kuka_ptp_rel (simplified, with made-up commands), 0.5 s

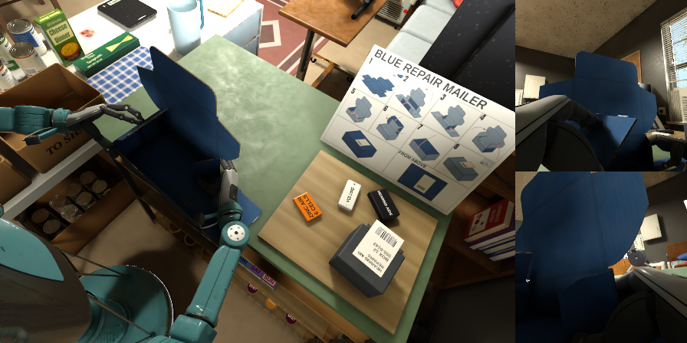R joints 19 23 -26 76 120 -31 -42, 522 -95 16, 12 89 -44, 93 6 37, 44, tips 24 20 124, 21 82 126, 4 78 125. L joints 14 50 -43 111 7 8 76, 432 98 98, 21 -85 -48, -82 12 -56, 96, tips 15 9 124, 21 -100 126, 4 -103 125. Torso joints 335. Base. Camera 244 -395 720, 45 23 -86, 59 -80 9

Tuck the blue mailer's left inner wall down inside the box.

R: PTP_REL {A1 -0.03, A2 0.06, A3 -0.12, A4 0.22, A5 -0.11, A6 0.19, A7 0.16}
R: GRIP(49.9)
L: PTP_REL {A1 35.52, A2 2.56, A3 -31.01, A4 10.17, A5 18.43, A6 -40.10, A7 -12.85}
L: GRIP(93.9)
L: SET_index({index_x 0.2, index_y -0.8, index_z -1.0})
L: SET_middle({middle_x -0.1, middle_y 1.0, middle_z 0.7})
